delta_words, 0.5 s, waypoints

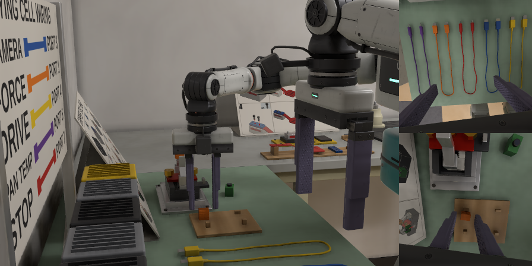R 3 374 980, 0 100 0, 100 0 6, 41. L 176 239 627, 0 100 0, -24 0 97, 128. Base. Camera 420, 0 21 98, 100 2 0

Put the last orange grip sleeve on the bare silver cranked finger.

R down 12 ccw 1 B500500500
